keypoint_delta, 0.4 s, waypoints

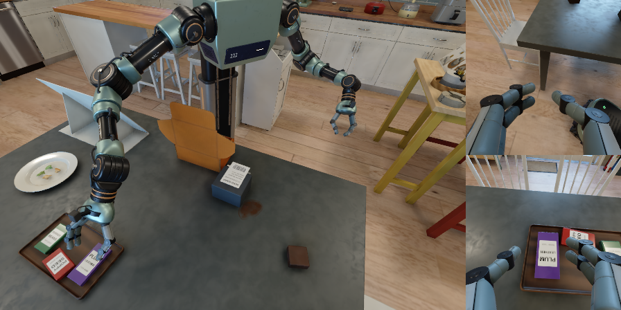R -385 614 253, -30 73 -61, -93 -9 35, 68, tips 0 -44 145, 12 42 147, -12 42 147. L 535 623 819, -18 71 -69, -97 1 26, 25, tips 0 21 145, 12 -20 147, -12 -20 147. Base. Camera 1469, 2 69 72, 100 -3 0

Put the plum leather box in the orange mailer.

R477557492506501499497499500t500501500i500500500m500500500 L500500500504500499496500501t500501500i500500500m500500500
